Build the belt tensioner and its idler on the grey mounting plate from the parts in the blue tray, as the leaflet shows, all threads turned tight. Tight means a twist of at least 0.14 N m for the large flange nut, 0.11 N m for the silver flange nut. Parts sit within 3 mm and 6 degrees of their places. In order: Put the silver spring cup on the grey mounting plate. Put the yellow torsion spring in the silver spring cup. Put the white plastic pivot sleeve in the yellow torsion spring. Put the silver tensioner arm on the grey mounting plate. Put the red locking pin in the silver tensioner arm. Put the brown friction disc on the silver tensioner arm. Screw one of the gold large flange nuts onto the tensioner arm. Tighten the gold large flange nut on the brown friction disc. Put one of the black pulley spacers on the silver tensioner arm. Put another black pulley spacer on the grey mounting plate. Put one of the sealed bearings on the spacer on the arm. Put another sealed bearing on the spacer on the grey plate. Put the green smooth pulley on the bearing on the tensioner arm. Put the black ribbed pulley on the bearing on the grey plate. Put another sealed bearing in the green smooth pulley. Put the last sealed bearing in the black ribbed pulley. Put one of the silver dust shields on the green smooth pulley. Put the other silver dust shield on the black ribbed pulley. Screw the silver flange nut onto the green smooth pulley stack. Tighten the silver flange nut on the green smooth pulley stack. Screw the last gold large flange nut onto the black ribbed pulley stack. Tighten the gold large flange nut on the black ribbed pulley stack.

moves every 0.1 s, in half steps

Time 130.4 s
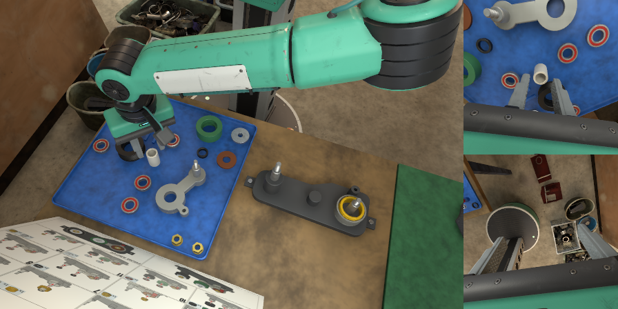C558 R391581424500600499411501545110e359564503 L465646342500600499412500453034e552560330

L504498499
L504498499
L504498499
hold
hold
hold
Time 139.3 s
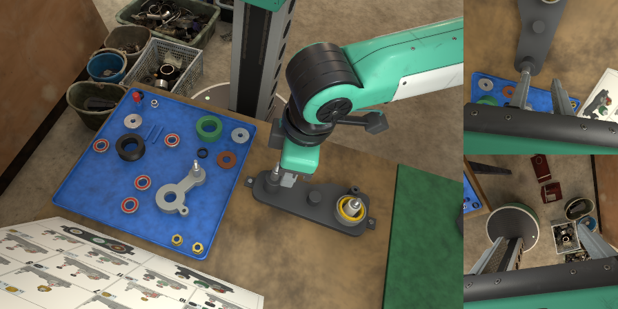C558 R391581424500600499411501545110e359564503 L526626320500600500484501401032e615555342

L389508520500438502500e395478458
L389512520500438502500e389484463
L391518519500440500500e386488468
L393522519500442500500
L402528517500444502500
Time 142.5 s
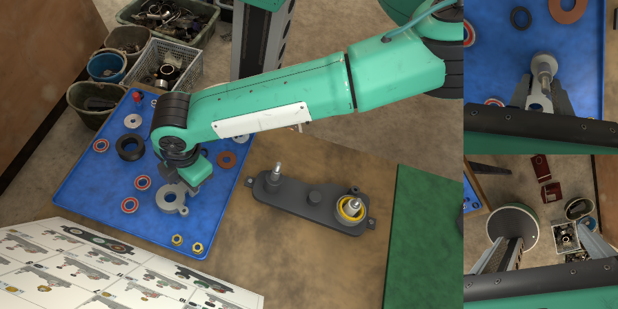C558 R391581424500600499411501545110e359564503 L484657327500600500572500431032e568561329

hold
hold
hold
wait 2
L502484500
L504464501500498500500
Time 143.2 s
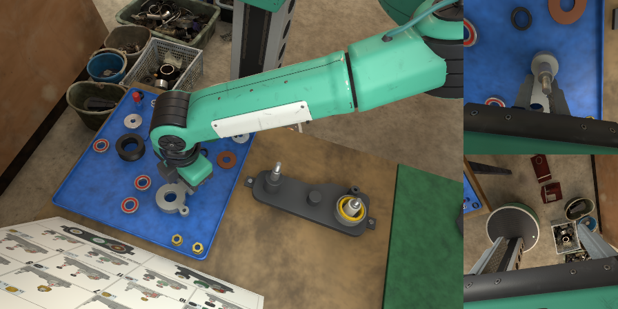C558 R391581424501600499411501545110e359564503 L484655327500600500572500431023e568561329

L510434500500486500500
L521412499500470500500
L540404497500456500500e548446515
L559408493500448500500e565446519
L578422491500442500500e579456522
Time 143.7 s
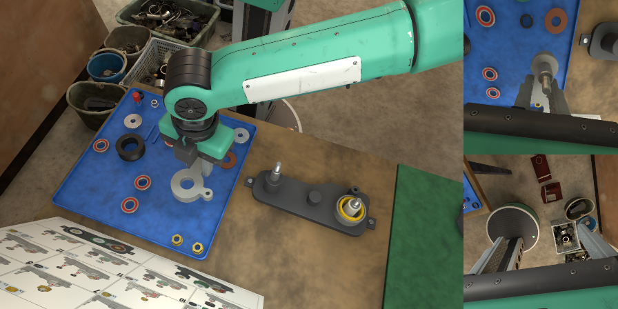C558 R391581424501600499411501545110e359564503 L495631326500600500594500465023e584547333

L590434489500436500500e588468526
L599448487500434500500e596478530
L605458487500432500500e597486534
L610470486500430498500e596496536
L612480486500428498500e596506540
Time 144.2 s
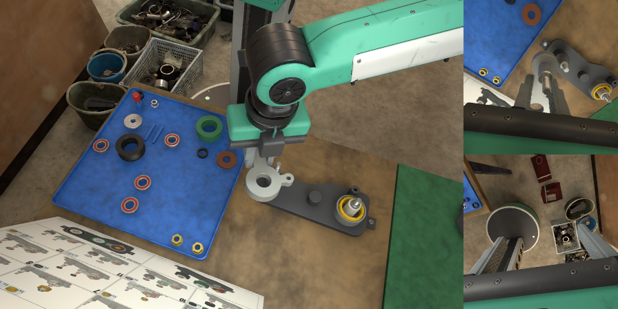C558 R391581424501600499411501545110e359564503 L519622322500600500598500520023e605544341

L610490486500430500500e598528540
L612500486500430500500e598550540
L612514486500432498500
L607524487500434498500e583562543
L590538489500436498500
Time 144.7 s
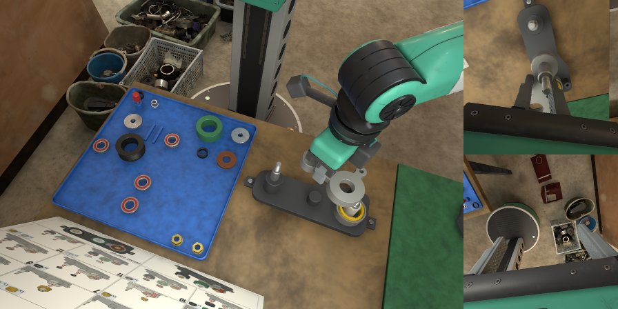C558 R391581424500600499411501545110e359564503 L549626318500600500563500578023e634559355

L572550491500440498500
L542546495500444500500
L519532498500452500500
L506514501498472500500
L502502502498490500500
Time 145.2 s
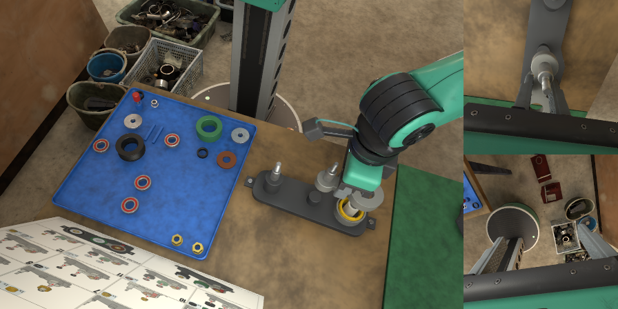C558 R391581424500600499411501545110e359564503 L555634318500600500534500594023e638563357

hold
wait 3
L500498502
L497498503
hold
L500496502
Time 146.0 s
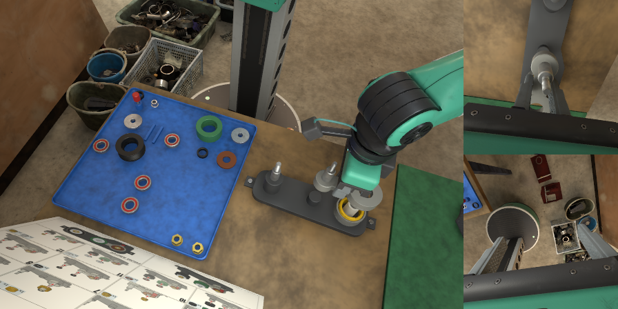C558 R391581424500600499411501545110e359564503 L554634318500600500534500594023e638563357

hold
hold
L502506502
L502518502
L502532500e495518493
L502540500
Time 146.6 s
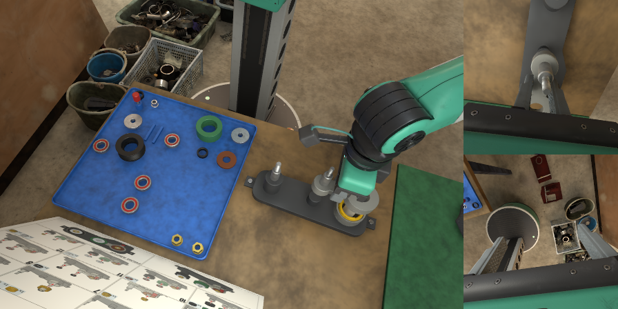C558 R391581424500600499411501545110e359564503 L555640318500600500534500594023e637565356

L502534502
L502524502
L502520502
L502522502
L502518502
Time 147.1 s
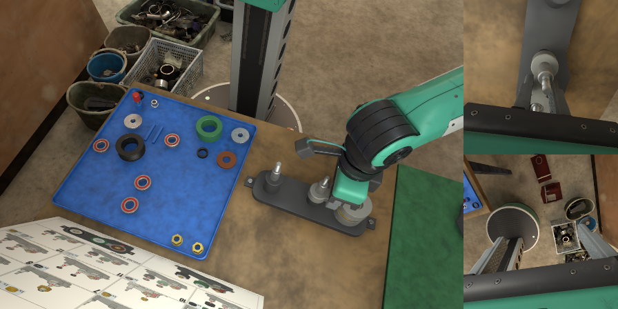C558 R391581424500600499411501545110e359564503 L555647318500600500534500594023e637567355

L500512502
hold
hold
L502500502498500500510
L502500502500500500509
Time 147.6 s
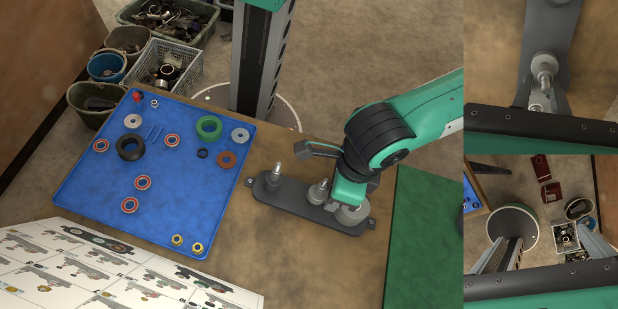C558 R391581424500600499411501545110e359564503 L555649318500600499534501594033e637568355

hold
hold
hold
hold
L500482500
L500464500
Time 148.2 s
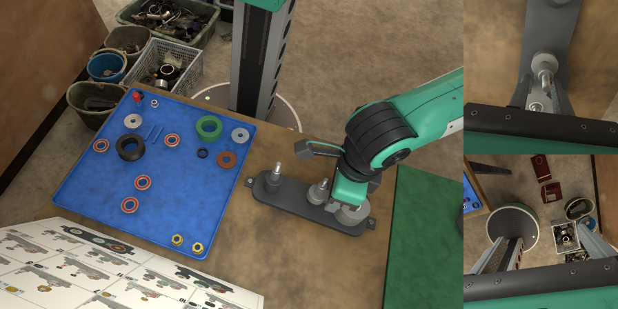C558 R391581424500600499411501545110e359564503 L555646317500600500534500594032e637568355

L502436502
L501416504
L494416507498502500500e499474504
L481430512500504498494
L452452530500510498500
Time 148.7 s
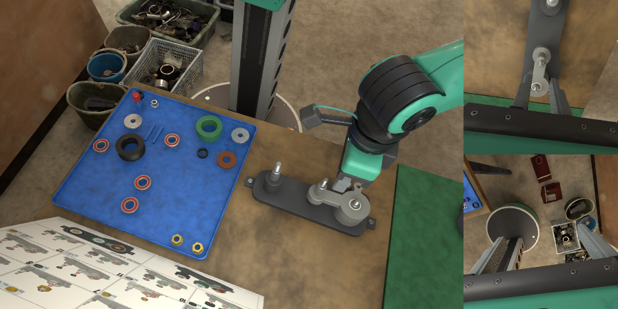C558 R391580424500600499411501545110e359564503 L552628319500600499536501593026e637563357

L424470547500518500500
L409484558500522500500
L404492561500524500500e425466450
L403498560502524500500e415464450
L403502560502526500500e409470451
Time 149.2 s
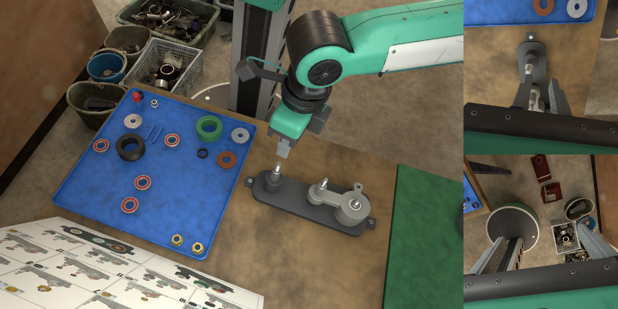C558 R391581424500600499411501545110e359564503 L527625334501600500554500584026e621554345

L403504560500526500500e402476453
L403508560500528502500e395480458
L404510561502528502500e391484463
L404510561502528502500
L404512561500528502500
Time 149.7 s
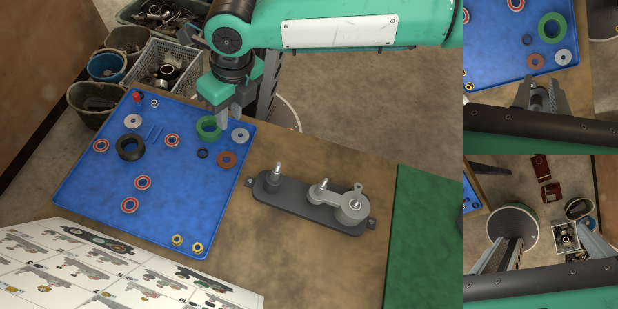C558 R391581424500600499411501545110e359564503 L501628350501600500574500567026e593549335

L405514559500528502500
L405516559502528500500
L405516559502530500500e379504493
L407520559500528502500
L407520559500528502500
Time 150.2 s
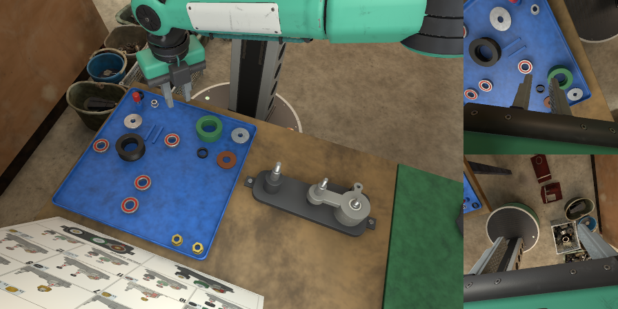C558 R391581424500600499411501545110e359564503 L476633365501600500589499546026e561550332

L409524558500526502500
L410526556502524502500
L416530553502524502500
L428530545500522502500
L452528530500522502500
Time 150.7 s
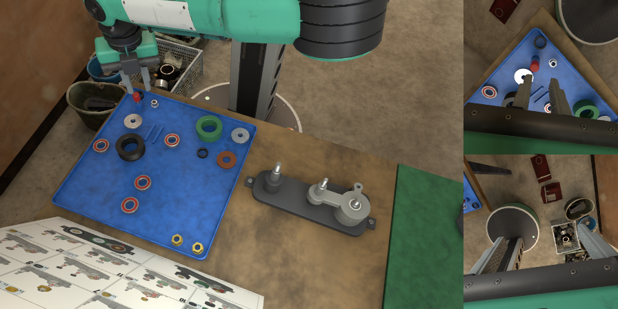C558 R391581424500600499411501545110e359564503 L453641379501600500597499525026e533556336

L476522517500520502500
L492512506
hold
L502498500500500500500
L502498500
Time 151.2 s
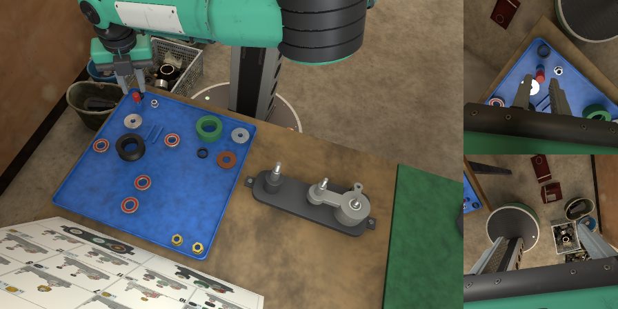C558 R391581424500600499410501545110e359564503 L451643380500600500598500518026e529559338

hold
hold
hold
L506498499
hold
hold
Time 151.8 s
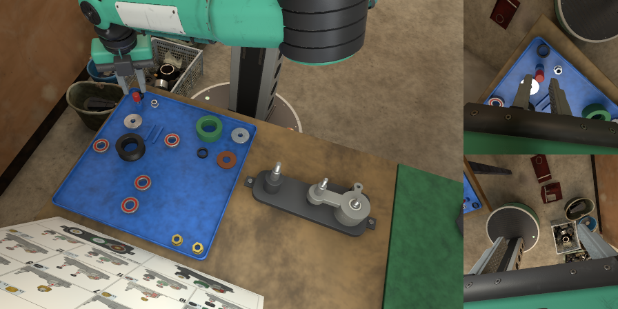C558 R391581424500600499411501545110e359564503 L451643380500600500598500518026e529559338

hold
L502506500
L502516498
L502524498
L502528498
L502522500e494510501
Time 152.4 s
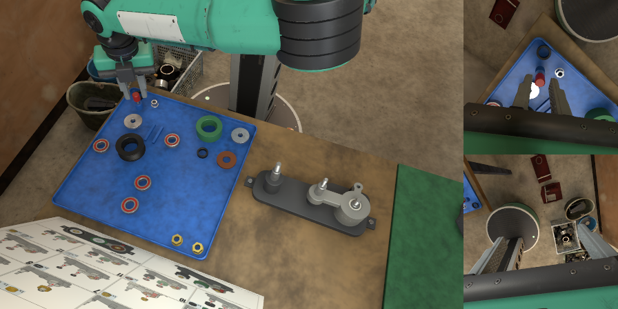C558 R391581424501600499411501545110e359564503 L451648379500600500598500518026e528562337

L502514500e496504501
hold
hold
L504498501500500500474
hold
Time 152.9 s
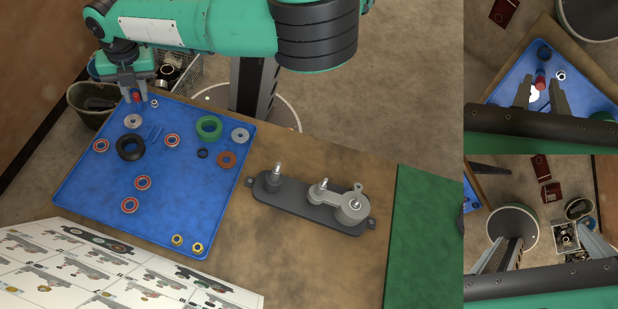C558 R391581424501600499411501545110e359564503 L451650379500600500598500518018e528562338

hold
hold
hold
hold
L502482502
L504466501
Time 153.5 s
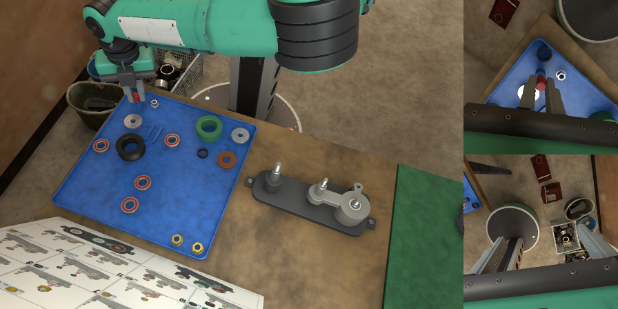C558 R391581424501600499411501545110e359564503 L451649379500600500598500518014e528562338

L508456500
L518454494
L543458481
L571464467
L591470459
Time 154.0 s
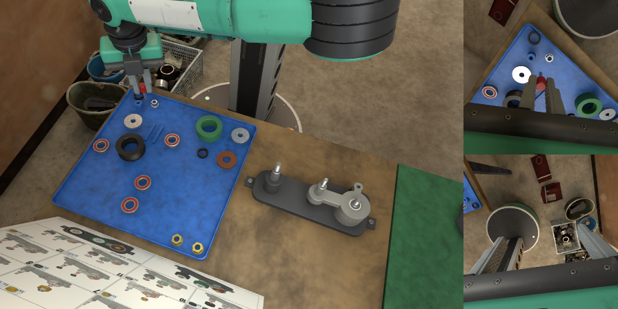C558 R391581424501600499411501545110e359564503 L459638375500600500598500518014e539555335

L600474455
L603476453e612482484
L603480453e615486491
L603480453e615494497
L603484453e620498502
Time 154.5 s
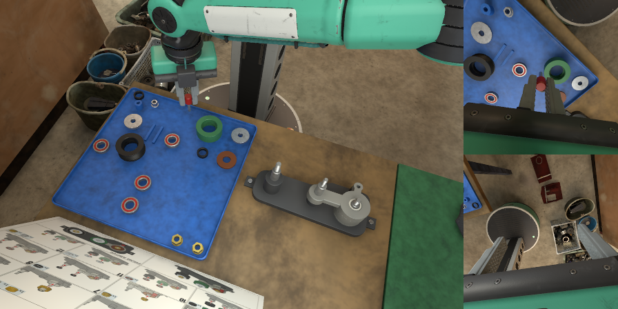C558 R391581424501600499411501545110e359564503 L486633363500600500598500518014e569552331

L603484451e621500511
L603484451e625504518
L603486451e621510525
L603488453e620514533
L605488454e616518540
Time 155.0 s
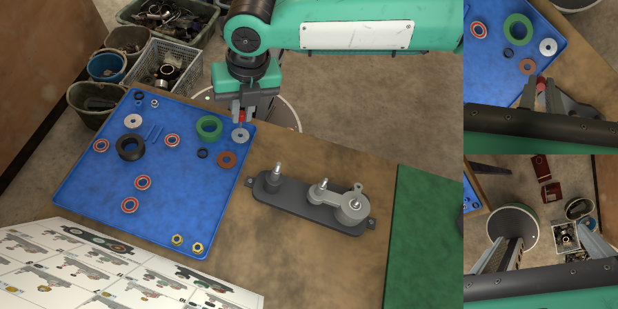C558 R391581424501600499411501545110e359564503 L513629350500600500598500518014e603553337

L603488453e613524546
L603490451e603524552
L603494451e598526557
L603496453
L605496454
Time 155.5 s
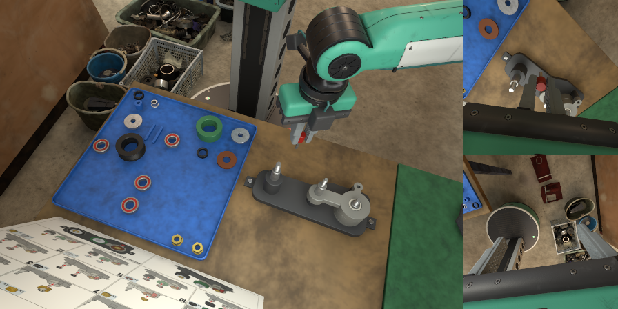C558 R391581424501600499411501545110e359564503 L540627337500600501598500518014e631560351

L605500452
L601504451
L594512455
L582520463
L555524475
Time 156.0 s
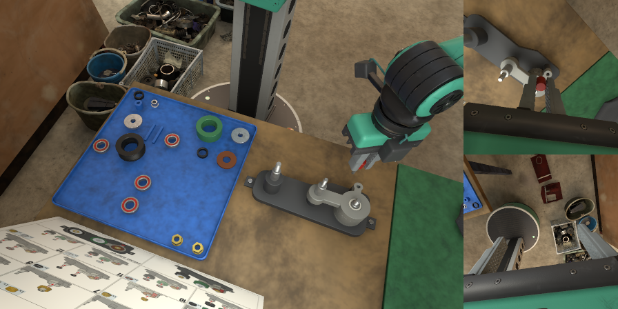C558 R391581424500600499411501545110e359564503 L565630325500600501598500518014e648571367

L527522488
L509512496
hold
L500498502
hold
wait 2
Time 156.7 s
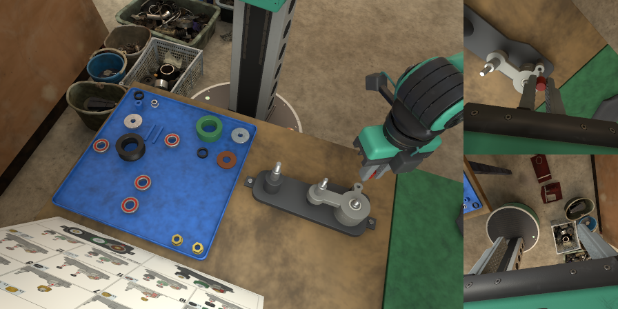C558 R391581424500600499410501545110e359564503 L569633324500600500598500518014e649573369

L497498503
hold
hold
L500498502
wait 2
L502508500
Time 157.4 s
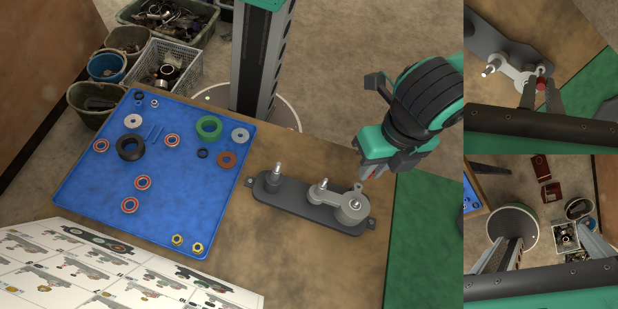C558 R391581424500600499411501545110e359564503 L568633324500600500598500518014e649572369

L502518500500500498500
L500522500
L500520500
L502520502e497494497
L502522502
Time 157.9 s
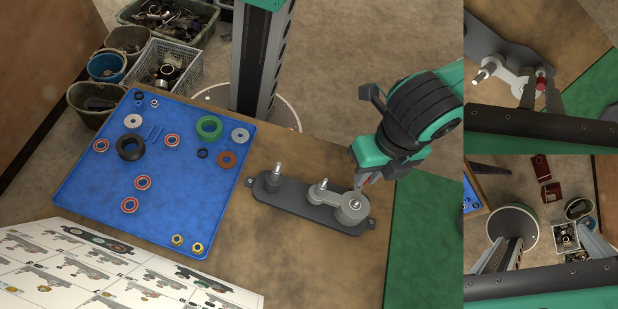C558 R391581424500600499411501545110e359564503 L568639324501600501598499518014e648572368

L500522502
L500522502
L502518500
L502514500
L502508502
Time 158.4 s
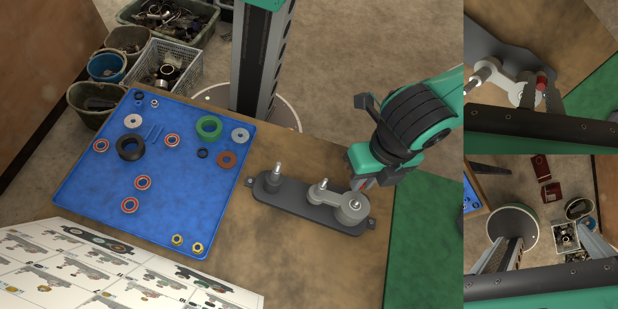C558 R391581424500600499411501545110e359564503 L568644323501600501598499518014e648573367

hold
hold
L500498502500500500510
hold
hold
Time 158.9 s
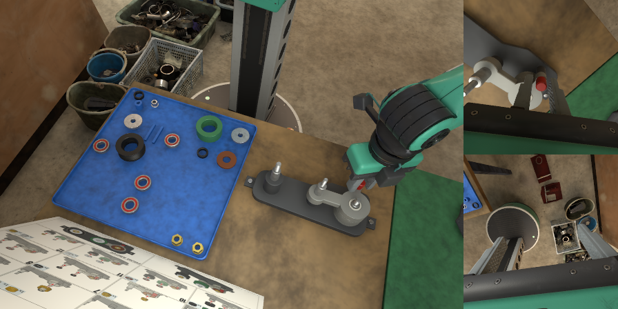C558 R391581424500600499411501545110e359564503 L568644324501600501598499518024e648573367

hold
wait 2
L502484500
L500466502
L490440506500508500500
L479422510500516500530
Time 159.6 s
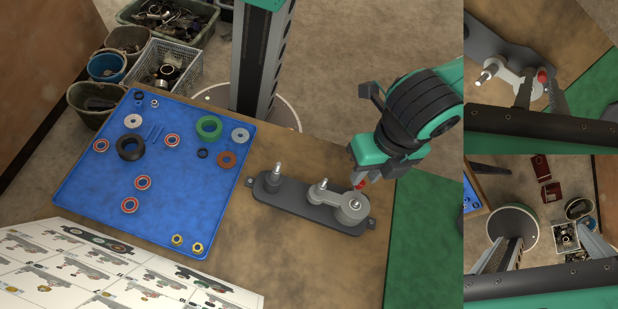C558 R391581424500600499411501545110e359564503 L567636324501600501599499514024e648572367

L453420516500528500500
L429432525500538500500
L409450531500546500500e445448445
L400468533500548500500
L398484535500550500500
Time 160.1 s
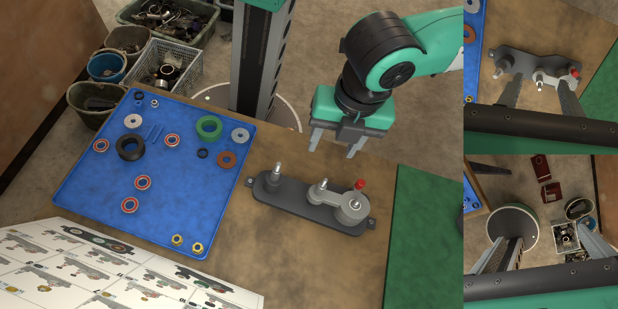C558 R391581424500600499411501545110e359564503 L545622331502600500597498477054e637562356

L398498537502554502500
L400510535502554502500
L400522535500554502500e404480442
L402534534500554502500e402488445
L407546530502554502500e400500451
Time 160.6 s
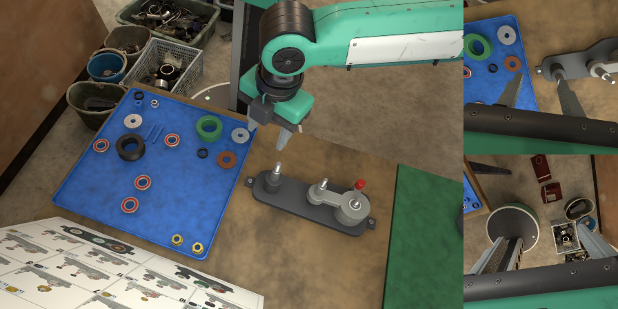C558 R391581424500600499411501545110e359564503 L519627339501600500574499433054e612555340

L418562527502554502500e407516457
L431574524500552502500e416528463
L449580517500550502500e433536471
L469580511500546502500e453538479
L487562505500542502500
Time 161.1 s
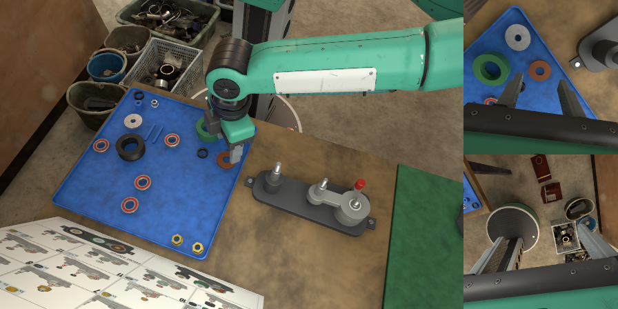C558 R391581424500600499411501545110e359564503 L504648344501600500533500406054e591563331

L498538502500536502500
L502516502500522502500
L502506502500508502500
hold
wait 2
L502498500
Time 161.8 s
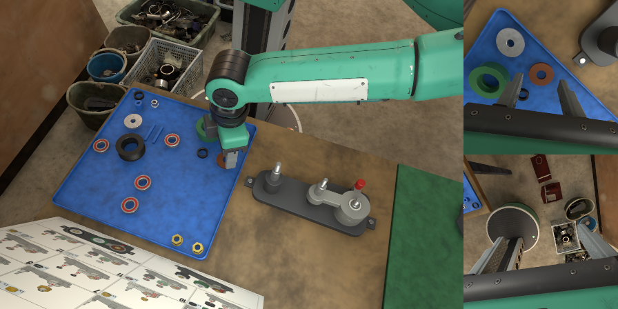C558 R391581424500600499411501545110e359564503 L504651344500600500523500403054e590565331

hold
L504498499
hold
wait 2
L502506502
L502516502
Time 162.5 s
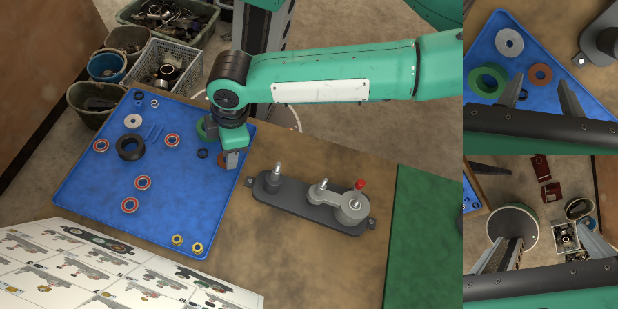C558 R391581424500600499411501545110e359564503 L504651344500600500523500403054e591565331

L502526500
L502530500
L502526500
L502514500
L502506500
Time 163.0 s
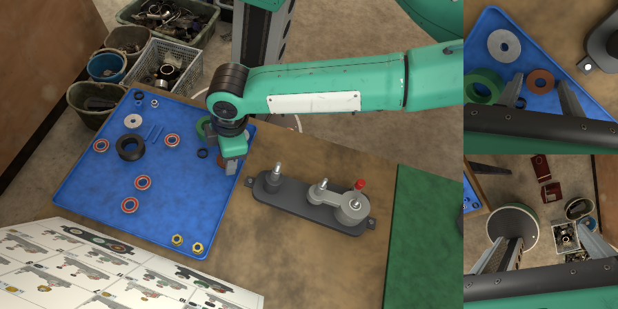C558 R391581424500600499411501545110e359564503 L504658344500600500523500403054e589569330

hold
hold
L502498500500500500460
L502498500500500500460
L502498500500500500460
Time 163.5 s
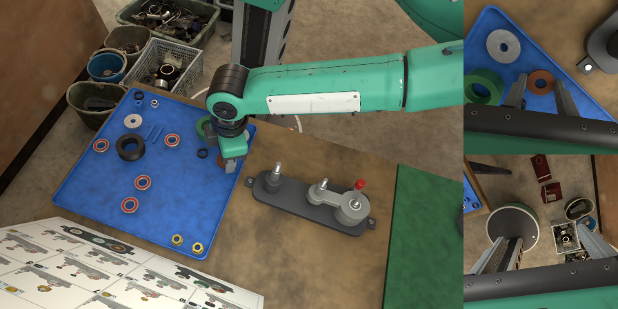C558 R391581424500600499411501545110e359564503 L504658344500600500523500403042e589569330

L503500503500500500490
L502500502500500500490
L502498500500500500490
L502498500
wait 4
L502484502
L502466500e503480503
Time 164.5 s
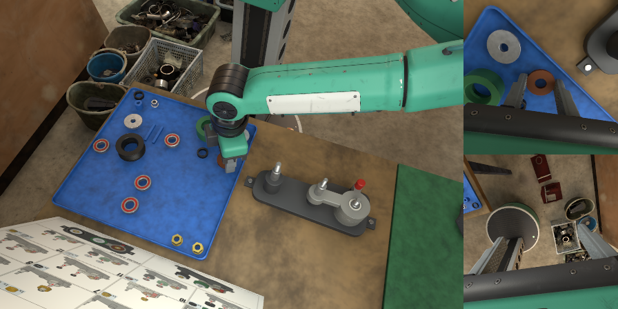C558 R391581424500600499411501545110e359564503 L504657344500600500523500403042e590568330

L507440497e513466507
L515418495e526460512
L529406490500498500500e545458518
L543406483e556458525
L559416474500496500500
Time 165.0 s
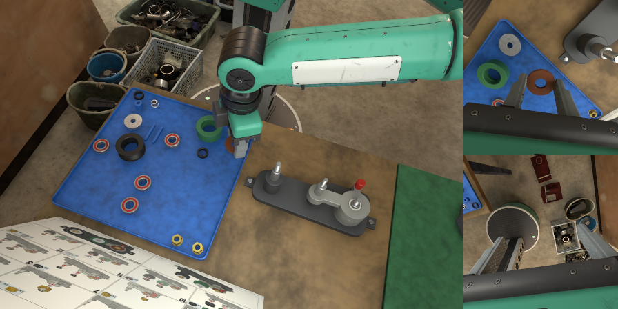C558 R391581424501600499411501545110e359564503 L509636342500600500524500403042e599558334

L571428467
L582446461500496500500
L590460456
L594474453500496498500
L596486454500496498500e576518546
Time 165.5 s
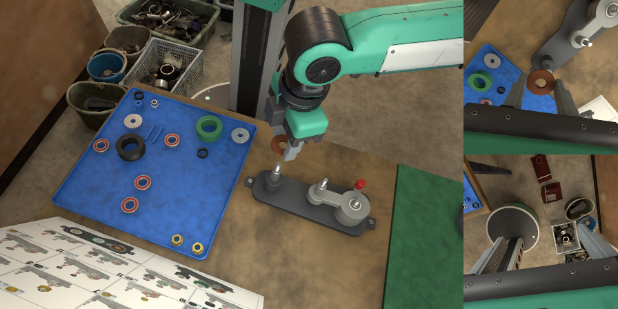C558 R391581424500600499411501545110e359564503 L531623331500600500528500404042e622558345

L596496454500496498500e570520546
L596506454500496500500e565526547
L596518456500496500500e557532546
L592528457498496500500e548532541
L580540463e537526535
